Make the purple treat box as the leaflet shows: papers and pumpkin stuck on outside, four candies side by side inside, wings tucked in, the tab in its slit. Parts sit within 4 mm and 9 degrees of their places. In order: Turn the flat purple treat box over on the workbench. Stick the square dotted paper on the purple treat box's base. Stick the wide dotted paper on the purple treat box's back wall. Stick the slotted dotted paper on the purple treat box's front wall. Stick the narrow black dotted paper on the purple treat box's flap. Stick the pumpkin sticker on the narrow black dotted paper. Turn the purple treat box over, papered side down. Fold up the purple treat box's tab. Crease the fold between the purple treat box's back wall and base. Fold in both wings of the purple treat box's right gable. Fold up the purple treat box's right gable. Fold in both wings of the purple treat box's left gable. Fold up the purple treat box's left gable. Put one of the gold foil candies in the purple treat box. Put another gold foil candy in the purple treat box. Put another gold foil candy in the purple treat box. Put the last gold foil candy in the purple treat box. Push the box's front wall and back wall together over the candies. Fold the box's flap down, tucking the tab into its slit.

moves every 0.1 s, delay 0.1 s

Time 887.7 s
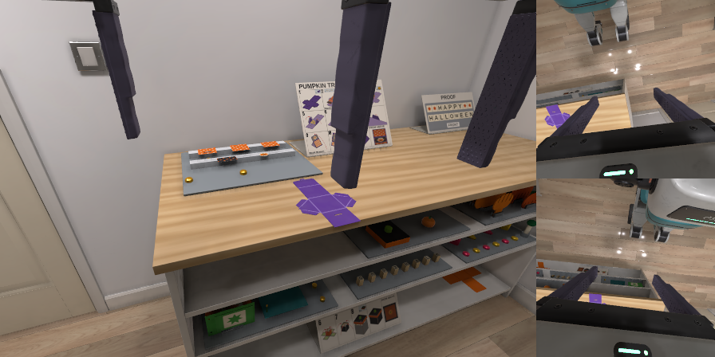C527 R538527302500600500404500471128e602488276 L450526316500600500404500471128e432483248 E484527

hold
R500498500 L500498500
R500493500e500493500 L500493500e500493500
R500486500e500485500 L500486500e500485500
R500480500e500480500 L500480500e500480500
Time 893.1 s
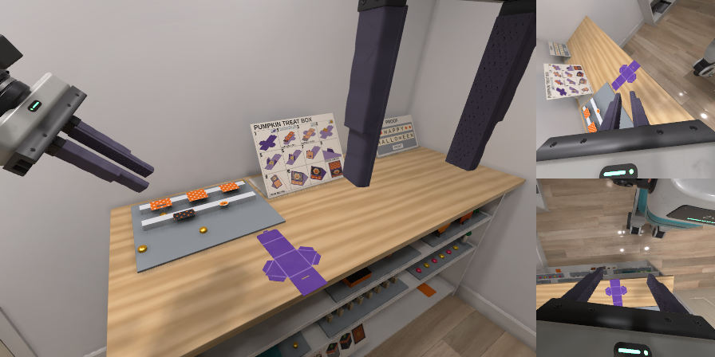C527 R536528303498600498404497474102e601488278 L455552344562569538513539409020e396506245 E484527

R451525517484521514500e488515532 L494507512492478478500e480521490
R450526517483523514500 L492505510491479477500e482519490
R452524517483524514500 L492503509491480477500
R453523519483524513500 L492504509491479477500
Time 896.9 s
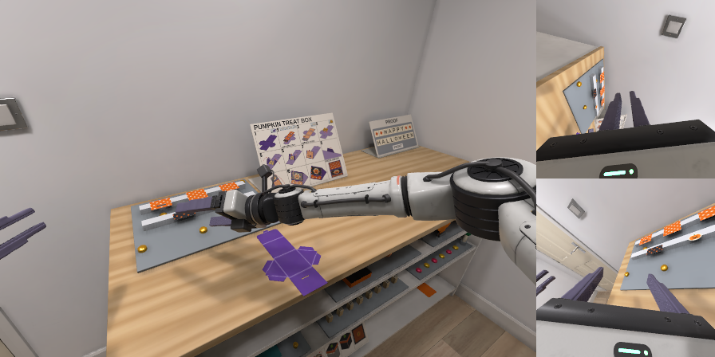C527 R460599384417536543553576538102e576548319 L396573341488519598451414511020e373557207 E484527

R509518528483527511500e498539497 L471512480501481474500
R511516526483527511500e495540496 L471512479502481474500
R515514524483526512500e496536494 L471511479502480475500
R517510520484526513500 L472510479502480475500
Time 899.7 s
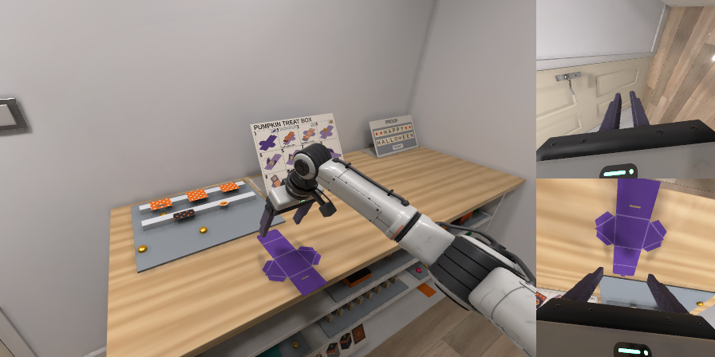C527 R513615392479591536414500449102e577573315 L342592289441567545554574460020e376542184 E484527

hold
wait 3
R500501500
hold
hold
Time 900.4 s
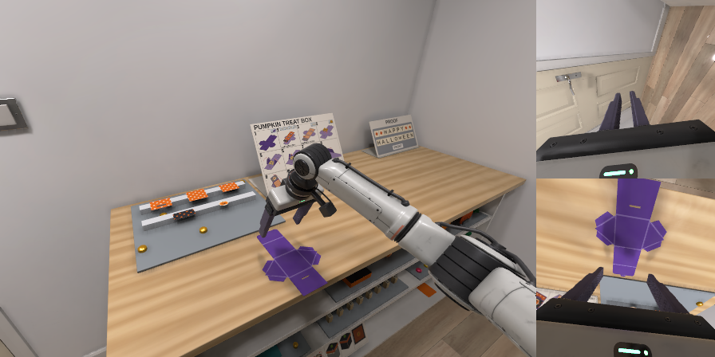C527 R513615392479591536414500449102e577573315 L342592289441567545553574460020e376543185 E484527

hold
R501516501
R502532501
R502539500e504513494
R502535500
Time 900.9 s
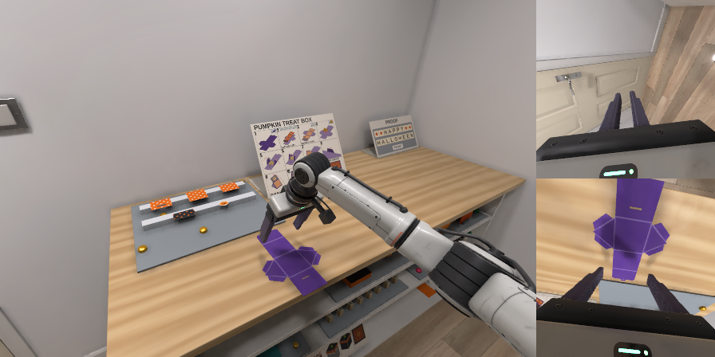C527 R514622393479591536414500449102e577576314 L342592290441567545553574460020e376543185 E484527

R502526500
R500517500
R500508500
hold
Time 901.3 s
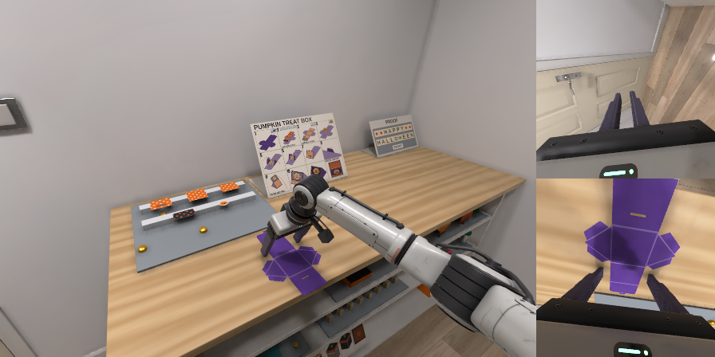C527 R514633393479591536414500449102e578579312 L342592290441567545553574460020e376543185 E484527

hold
R506504491
R511504481499501500500
R515504475497501499500
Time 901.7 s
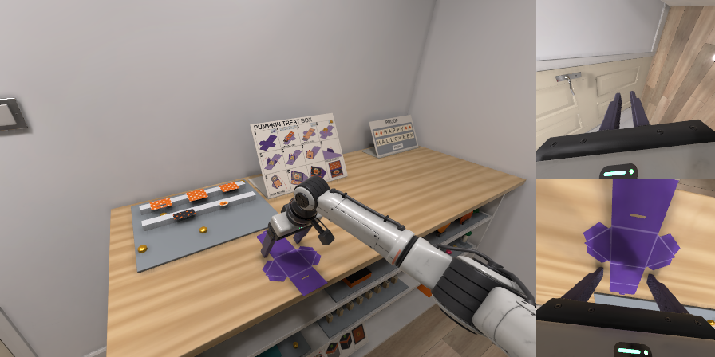C527 R515633392478590537414500449102e580580311 L342592289441567545553574460020e376543185 E484527

R515503475497501499500
R514501478497502499500
R512498481
R506489489500501500500
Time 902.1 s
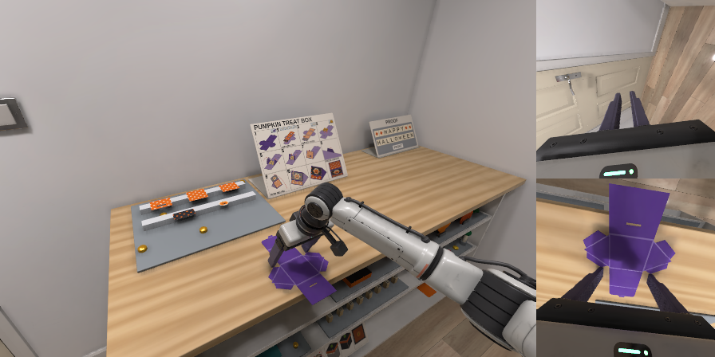C527 R521633381480591536413500451102e590583307 L342592289441567545553574460020e376543185 E484527

R501482498502500501500
R499486501
hold
hold
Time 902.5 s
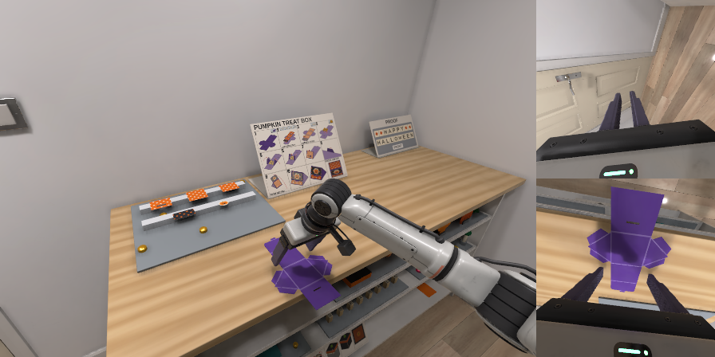C527 R522628380479591537413500451102e592581307 L342592289441567545553574460020e376543185 E484527

hold
hold
R505496493507500504504
R510493486514499508500
R513493482516499509500
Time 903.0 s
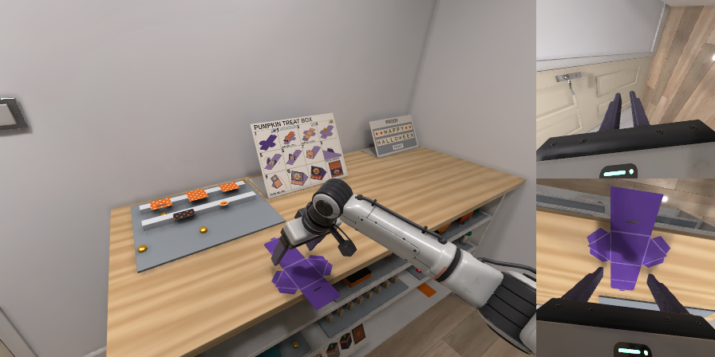C527 R523627379477589541413500451102e595582305 L342592289441567545554574459020e376543184 E484527

R512494482516499510500
R511497481516499510500
R511499481516499509500
R511501481516500509500
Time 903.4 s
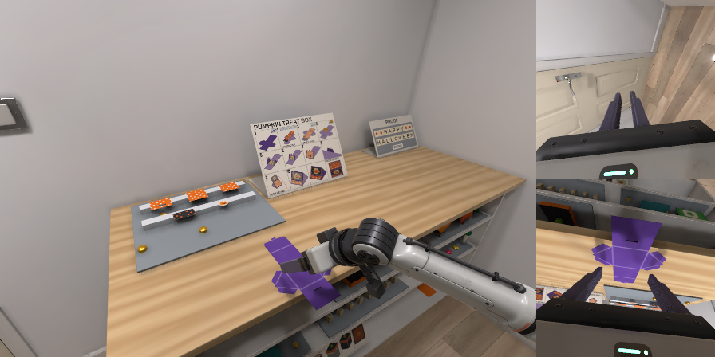C527 R528624371465572560413500450106e614584290 L342592290441567545553574460020e376543184 E484527

R510501481516500510500
R510501481517500510500
R511501481517500510500
R511501481516500510500
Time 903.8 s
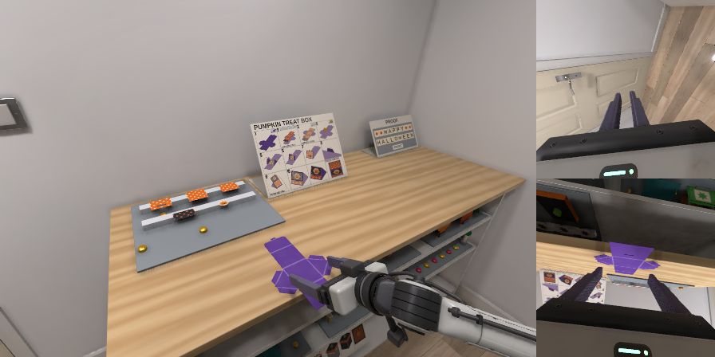C527 R533625361455546577414500450106e628586268 L342592289441567545553574460020e376543184 E484527

R510501482516500509500e497529443
R510503484516500509500e482540434
R510505487516501508500e462549425
R509508491514502507500e441552426
